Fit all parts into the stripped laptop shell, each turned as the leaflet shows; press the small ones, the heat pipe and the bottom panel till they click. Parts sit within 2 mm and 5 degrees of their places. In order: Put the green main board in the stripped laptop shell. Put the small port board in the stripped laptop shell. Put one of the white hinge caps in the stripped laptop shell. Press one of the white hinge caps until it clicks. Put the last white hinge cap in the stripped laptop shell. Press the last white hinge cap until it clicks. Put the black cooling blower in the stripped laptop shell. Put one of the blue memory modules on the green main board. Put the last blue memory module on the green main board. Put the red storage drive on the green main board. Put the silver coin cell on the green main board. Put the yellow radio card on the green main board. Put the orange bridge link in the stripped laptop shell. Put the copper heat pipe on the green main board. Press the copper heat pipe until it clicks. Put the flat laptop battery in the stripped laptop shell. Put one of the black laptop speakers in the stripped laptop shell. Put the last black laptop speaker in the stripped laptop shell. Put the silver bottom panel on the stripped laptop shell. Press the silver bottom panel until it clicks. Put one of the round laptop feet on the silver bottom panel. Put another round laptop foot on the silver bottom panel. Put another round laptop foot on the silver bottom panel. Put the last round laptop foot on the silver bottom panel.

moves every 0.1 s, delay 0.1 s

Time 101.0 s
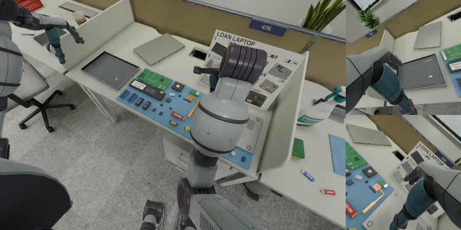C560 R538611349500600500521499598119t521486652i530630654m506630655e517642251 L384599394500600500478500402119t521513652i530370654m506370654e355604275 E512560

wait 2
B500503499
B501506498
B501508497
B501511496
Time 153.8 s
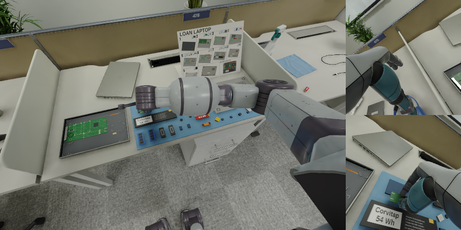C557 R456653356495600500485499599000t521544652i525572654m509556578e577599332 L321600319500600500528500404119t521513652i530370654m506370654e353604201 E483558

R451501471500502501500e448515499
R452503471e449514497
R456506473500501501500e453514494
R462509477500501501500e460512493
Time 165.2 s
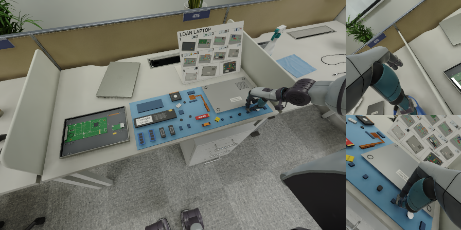C557 R606660366500600500451500587000t521544654i525569655m509554588e666533269 L321600319500600500528500404119t521513652i530370654m506370654e353604201 E483558

Rm500500496
hold
Rm500500496
hold
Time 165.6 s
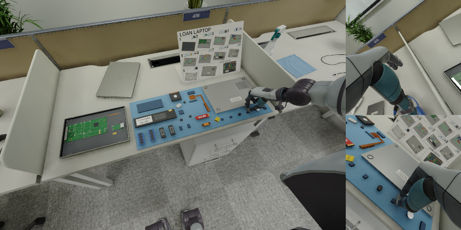C557 R606660366500600500451500587000t521544654i525569655m509554584e666533269 L321600319500600500528500404119t521513652i530370654m506370654e353604201 E483558

Rm500501497
R500498500
R498491500
R492484500500501500500m500501498
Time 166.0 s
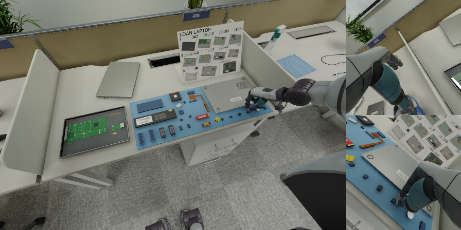C557 R605659366500600500451500587000t521544654i525569655m509555580e666533269 L321600319500600500528500404119t521513652i530370654m506370654e353604201 E483558

R478483500500502500500
R462485499500502500500
R450490500499503500500
R445494500499504501500
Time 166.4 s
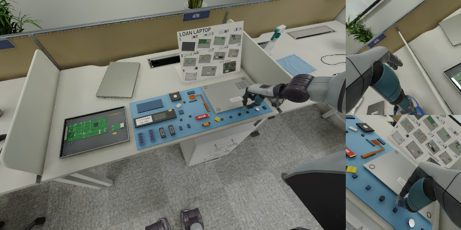C557 R594653366500600500453500588000t520544654i525569655m509555578e666534271 L321600319500600500528500404119t521513652i530370654m506370654e353604201 E483558

R442497500500503501500
R443499499500503500500
R443499499500503500500
R443499499500503501500
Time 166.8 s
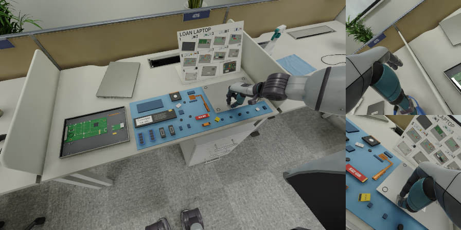C557 R570651366499600499458500591000t520544654i525569655m509555578e661545281 L321600319500600500528500404119t521513652i530370654m506370654e353604201 E483558

R442499499500503501500e481528532
R442500500500504500500
R442499500501504500500
R443499499500503501500
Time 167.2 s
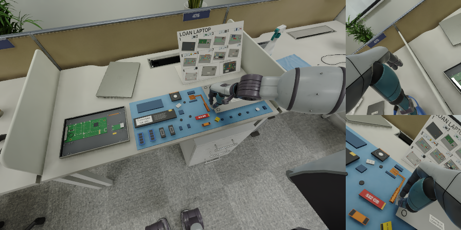C557 R545651366498600499463500593000t520544654i525569655m509555578e652557295 L321600319500600500528500404119t521513652i530370654m506370654e353604201 E483558

R443499499500503501500
R442499500500503500500e464531535
R442500499500503500500e460530535
R442499499500503500500e458530533
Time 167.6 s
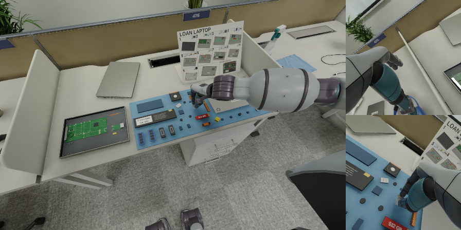C557 R521651366497600499467500594000t520544654i525569655m509555578e638571309 L321600319500600500528500404119t521513652i530370654m506370654e353604201 E483558

R443500499500504500500e455531531
R443499500501504501500e452528529
R443499499501503501500e450526527
R442499499500503500500e448525525
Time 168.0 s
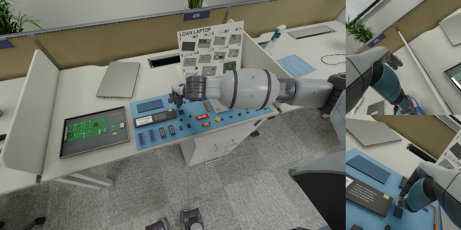C557 R497650365496600499472500596000t520544654i525569655m509555578e618583321 L321600319500600500528500404119t521513652i530370654m506370654e353604201 E483558

R442500499500503500500e445523523
R442499499501503501500e444520520
R443500499501503501500e444519517
R443499499500504500500e442517515
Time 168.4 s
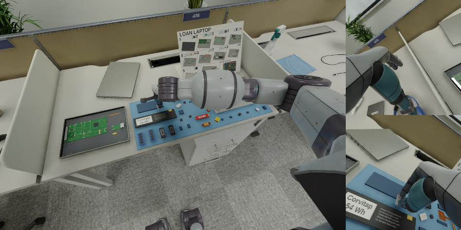C557 R472650365495600499476500597000t520544654i525569655m509555578e595592330 L321600319500600500528500404119t521513652i530370654m506370654e353604201 E483558

R443499499500504500500e441514513
R442499499501503501500e441512510
R442501499501503501500e442511507
R444503499501503501500e443509504
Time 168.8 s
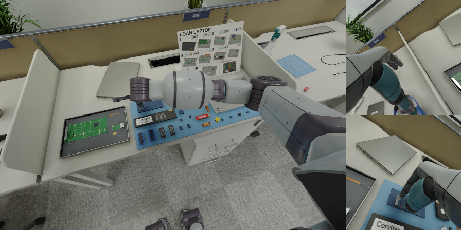C557 R448650365494600499481500598000t520544654i525569655m509555578e570597335 L321600319500600500528500404119t521513652i530370654m506370654e353604201 E483558

R450505500500503501500e448507501
R459508499500503501500e457507498
R473512499
R485513499
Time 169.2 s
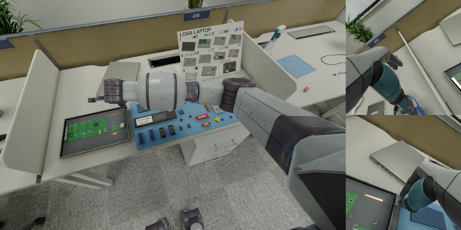C557 R428652365494600499486501599000t520544654i525569655m509555578e551600335 L321600319500600500528500404119t521513652i530370654m506370654e353604201 E483558

R495508500
hold
hold
hold
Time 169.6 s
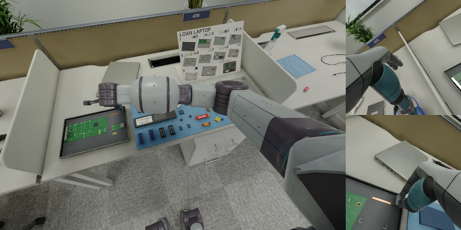C557 R425655365493600499486500599000t520544654i525569655m509555578e550601334 L321600319500600500528500404119t521513652i530370654m506370654e353604201 E483558

R500501501
R500502501501501499500
R499503501
R499504501
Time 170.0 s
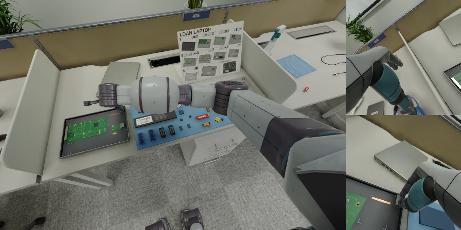C557 R425656365494600500487499599000t520544654i525569655m509555578e549601334 L321600319500600500528500404119t521513652i530370654m506370654e353604201 E483558

R500505501
R500505500
R500504500
R500503500
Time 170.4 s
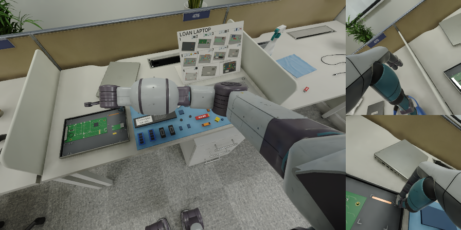C557 R425658365494600500487499599000t520544654i525569655m509555578e549602333 L321600319500600500528500404119t521513652i530370654m506370654e353604201 E483558

hold
R500500500
hold
hold
hold
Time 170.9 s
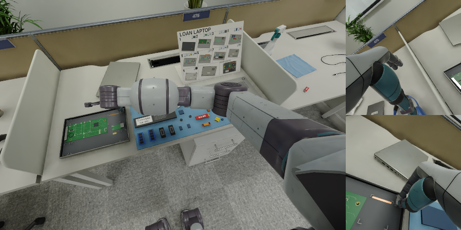C557 R425658365494600500487499599000t520544654i525569655m509555578e549602333 L321600319500600500528500404119t521513652i530370654m506370654e353604201 E483558

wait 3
R500499499
hold
hold
R499501500
hold
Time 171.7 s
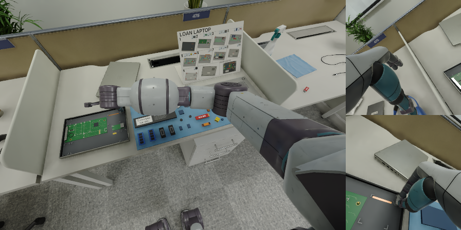C557 R425658365494600500487499599000t520544654i525569655m509555578e549602333 L321600319500600500528500404119t521513652i530370654m506370654e353604201 E483558

R500501500
R500501500
R500502500
R500503500
R500500500
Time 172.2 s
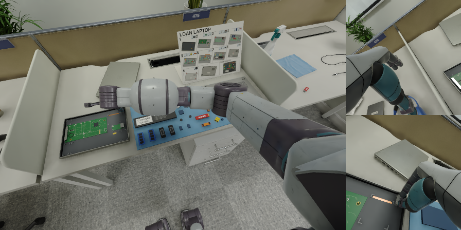C557 R425658365494600500487499599000t520544654i525569655m509555578e549602333 L321600319500600500528500404119t521513652i530370654m506370654e353604201 E483558

hold
hold
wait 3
Rt500496500i500501500
Rt501498499i500501500
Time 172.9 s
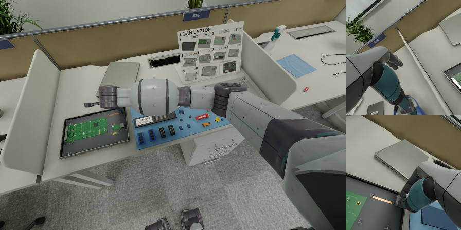C557 R425658365494600500487499599000t520543654i525569655m509555578e549602333 L321600319500600500528500404119t521513652i530370654m506370654e353604201 E483558

Ri500500501
Rt500496499i500500501
Rt499494501i500501500
Rt499495501i500501500
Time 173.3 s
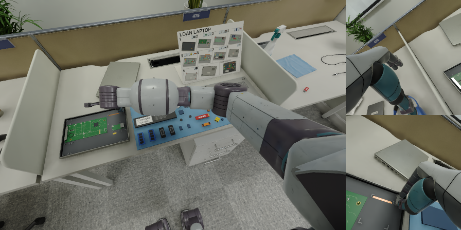C557 R425658365494600500487499599003t520539653i525569655m509555578e549602333 L321600319500600500528500404119t521513652i530370654m506370654e353604201 E483558

hold
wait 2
R500497500
R500495500
R500495500
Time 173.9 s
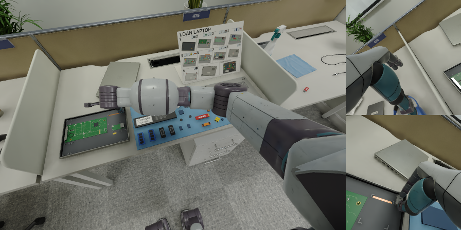C557 R425657365494600500487499599006t520536654i525569656m509555578e549602333 L321600319500600500528500404119t521513652i530370654m506370654e353604201 E483558

Rt500501500
Rt500502500
hold
Rt502505500i499505500m500499510
R500500500498500500500t502502500i499507500
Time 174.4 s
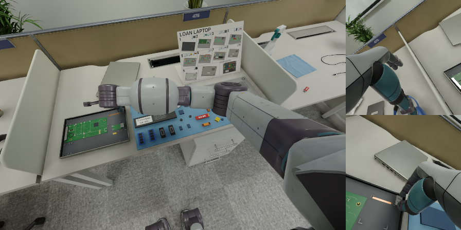C557 R425656365494600500487499599004t520538654i525569656m509555579e549602333 L321600319500600500528500404119t521513652i530370654m506370654e353604201 E483558

R500500499497500500500t501501500
R500500498496500500500m500500507
R500500498496500499500
R501499498496500499500
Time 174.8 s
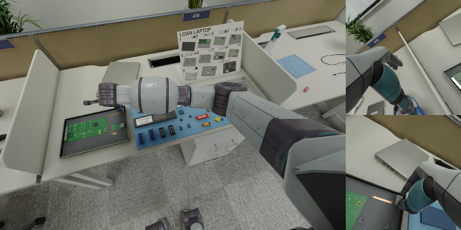C557 R425656364494600496487504599004t521540654i524576656m509554591e549602333 L321600319500600500528500404119t521513652i530370654m506370654e353604201 E483558

R500499497496499499500
R501499497496499500500
R500499497495500500500
R501500497495500499500
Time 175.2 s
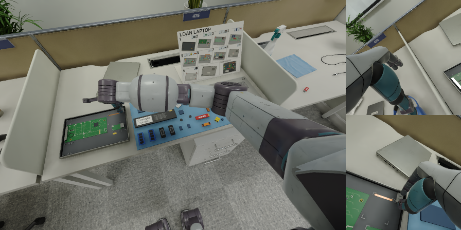C557 R426656363495599490486509599005t521540654i524576656m509554593e549602333 L321600319500600500528500404119t521513652i530370654m506370654e353604201 E483558

R500500496496500499500
R501500496496500499500
R501500496496499500500
R501502498
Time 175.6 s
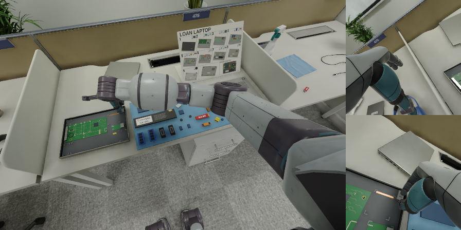C557 R426656361496599483486516598005t521540654i524576656m509554593e548602333 L321600319500600500528500404119t521513652i530370654m506370654e353604201 E483558

R500505499499500500500
R500506500
R500505500
R500505500i500501500
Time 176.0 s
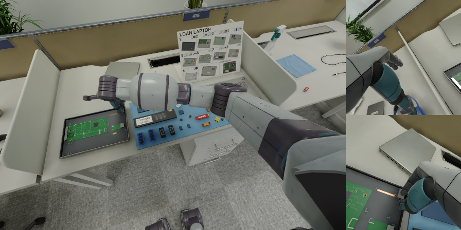C557 R426657361496598482486517597004t521540654i524575655m509554593e548603333 L321600319500600500528500404119t521513652i530370654m506370654e353604201 E483558

R500506499i499502500
R500506499e499499501
R500507499i499503500
R501508499
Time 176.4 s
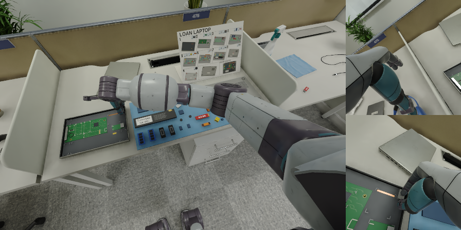C557 R426658361496598483486517598004t521540654i524574654m509554593e548602333 L321600319500600500528500404119t521513652i530370654m506370654e353605201 E483558

R501509498i499504501
R501509498i499505501
R501510498i499506501
R501511498
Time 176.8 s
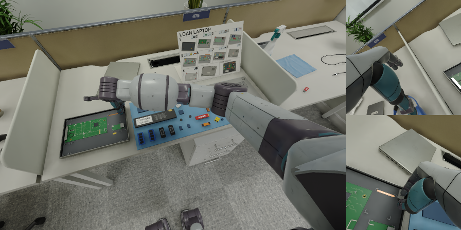C557 R426658361495598483486516598003t521540654i524574654m509554593e548602333 L321600319500600500528500404119t521513652i530370654m506370654e353605201 E483558

R500512498i499507502
R500513498i498507503
R499501501500500500500i498508503 L499501501
Ri498510503
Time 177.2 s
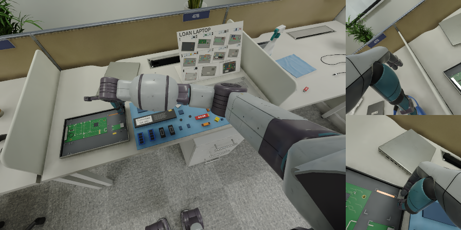C557 R425658361495599484485515598003t521540654i524574654m509554593e548603333 L321600319500600500528500404119t521513652i530370654m506370654e353605201 E483558

Ri498510502
hold
hold
Ri498508502
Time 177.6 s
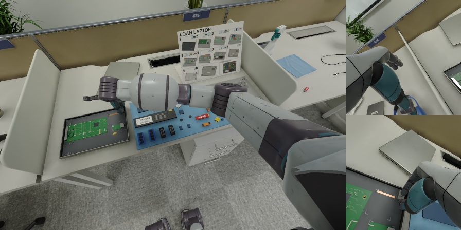C557 R425658361495599484485515598005t521540654i524576655m509554593e548602333 L321600319500600500528500404119t521513652i530370654m506370654e353605201 E483558

hold
R501502501i498508502
R501500501
R500497501
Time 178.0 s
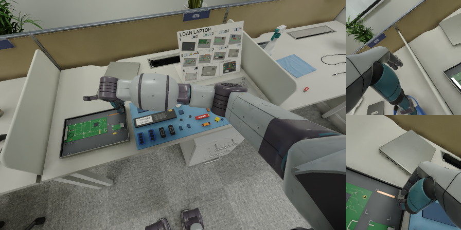C557 R426657361495599484485516598006t521540654i523578656m509554593e549602333 L321600319500600500528500404119t521513652i530370654m506370654e353605201 E483558

R500495500i499506500
R500495500i500500499
Ri501495499
Ri501494499
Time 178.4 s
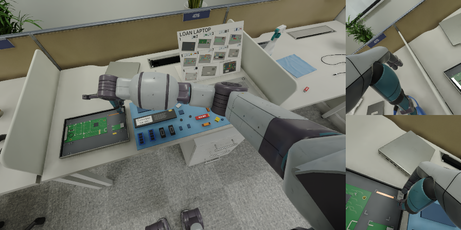C557 R426655361495599483486516598007t521540654i523581656m509554593e548602333 L321600319500600500528500404119t521513652i530370654m506370654e353604201 E483558

Ri501495499
R500500500
R507498501500494500500
R515494503501486500500
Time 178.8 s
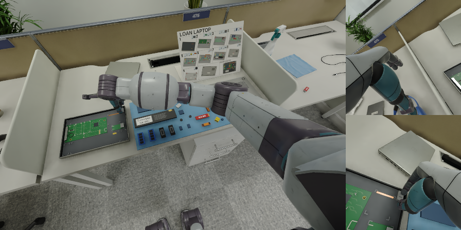C557 R427655361496599483483516597005t521540654i524577655m509554593e550601334 L321600319500600500528500404119t521513652i530370654m506370654e353604201 E483558

R522494505501482501500e533487508
R523495505501481501500e536486507
R524497505501481501500e535487504
R523497504501481501500e534488503
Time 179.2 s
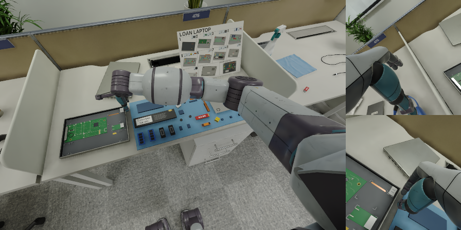C557 R436653363500599485457513589005t521540654i524577655m509554593e563596336 L321600319500600500528500404119t521513652i530370654m506370654e353605201 E483558

R523498505500481501500
R524499505500481501500
R524497505500481502500
R524498504500482502500
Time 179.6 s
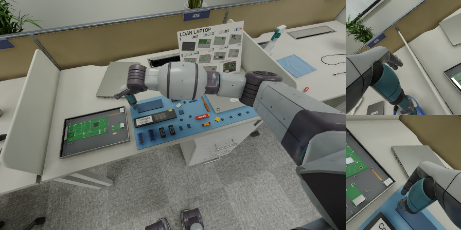C557 R446652365503599487434512574005t521540654i524577655m509554593e577591337 L321600319500600500528500404119t521513652i530370654m506370654e353605201 E483558

R523499505500482501500
R523499505500481501500e526484501
R524499505500481501500e525482501
R524499504500481502500
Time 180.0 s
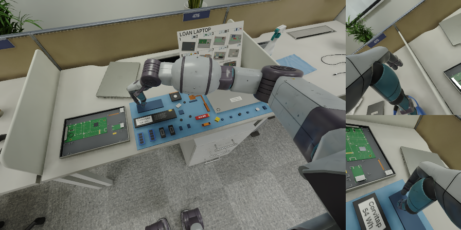C557 R456651367505599489416510554005t521540654i524577655m509554593e588585337 L321600319500600500528500404119t521513652i530370654m506370654e353604201 E483558

R523499504500481502500
R524499505500481501500
R524498505499481501500
R523498505499481501500
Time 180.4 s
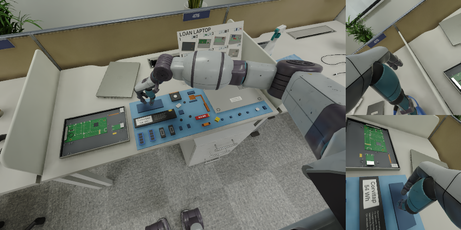C557 R465651369506599491405508529005t521540654i524577655m509554593e596580336 L321600319500600500528500404119t521513652i530370654m506370654e353605201 E483558

R523499505499481502500
R523499505499481502500
R525499506499482501500
R524499505499481501500e508494499
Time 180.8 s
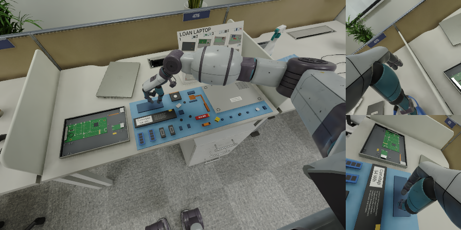C557 R475650371505600493400506502005t521540654i524577655m509554593e601578334 L321600319500600500528500404119t521513652i530370654m506370654e353605201 E483558

R524499505499481501500e506495499
R523499505499481501500e504497499
R523500505499481501500
R523501505499481501500
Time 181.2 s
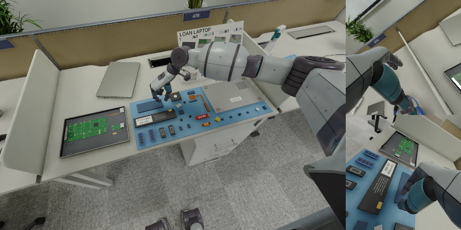C557 R485650373505600494403503475005t521540654i524577655m509554593e604576334 L321600319500600500528500404119t521513652i530370654m506370654e353605201 E483558

R524500505499481501500
R524501505499481501500
R523503505499481500500
R522505504498481500500
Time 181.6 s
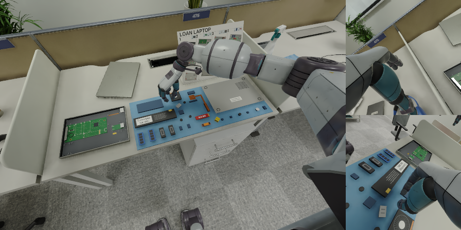C557 R495650375504600495414501449005t521540654i524577655m509554593e604577333 L321600319500600500528500404119t521513652i530370654m506370654e353605201 E483558

R519509504498483500500e493499504
R515513503499485500500
R509510502499490499500
hold
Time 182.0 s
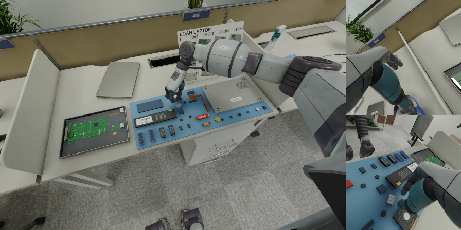C557 R501654376504600494426499433005t521540654i524577655m509554593e601577334 L321600319500600500528500404119t521513652i530370654m506370654e353604201 E483558

L500500500
hold
Rt500501500i500499500
R501501499t500503499i500498499
R502501497501500500500t501508498i501493498m500500498
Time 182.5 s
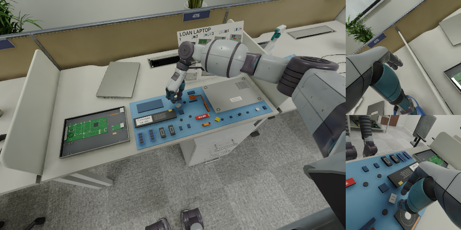C557 R502654376505600494427500432004t521540654i524576655m509554593e601577335 L321600319500600500528500404119t521513652i530370654m506370654e353604201 E483558

R503501496t500501500i500501500m499500500
R503501495t500504499i500497500m500500499
R504502495t500509497i501492498m500500496
R503502496t500497501i500501501m500500501
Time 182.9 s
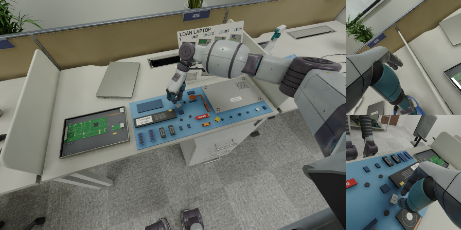C557 R503655375505600495427501432000t522546652i524572654m509554592e603577334 L321600319500600500528500404119t521513652i530370654m506370654e353604201 E483558

R503502496m500500502
R503503496
R503504497t500497500
R502504497
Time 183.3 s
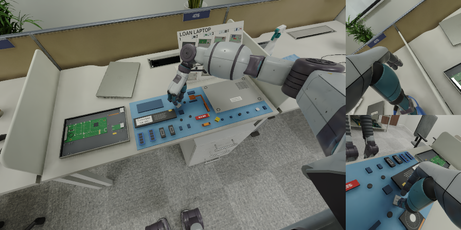C557 R504656373505600495427500432002t522542654i524574655m509554593e605578333 L321600319500600500528500404119t521513652i530370654m506370654e353604201 E483558

R501504498
R500505500
R500505501
R500506500
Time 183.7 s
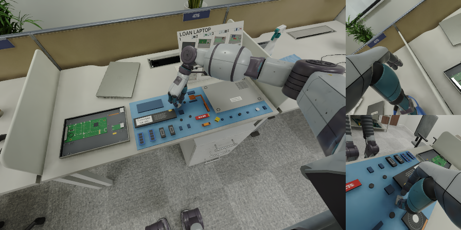C557 R504658373505600495427500432003t522541653i524574655m509554593e605579332 L321600319500600500528500404119t521513652i530370654m506370654e353604201 E483558

R500504500
R500503500
R500502500501500500500
hold
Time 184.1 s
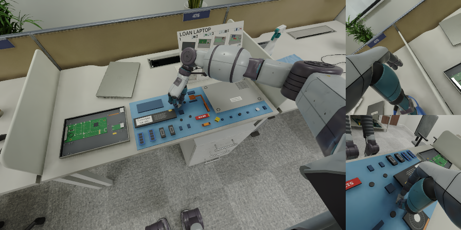C557 R505660373505600495427500432003t522541653i524574655m509554593e604579332 L321600319500600500528500404119t521513652i530370654m506370654e353604201 E483558

R500502500
R500500500
hold
hold
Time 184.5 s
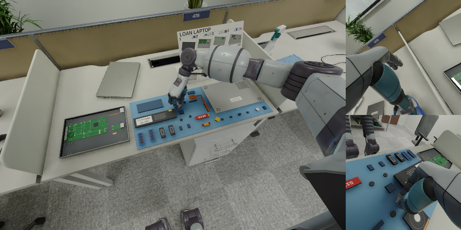C557 R504660373505600496427501432003t522541653i524574655m509554593e605579332 L321600319500600500528500404119t521513652i530370654m506370654e353604201 E483558

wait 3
Rt500503500i500496500
R500501500t500505500i501495500
R500502500i501494500
Rt500501500i501493499
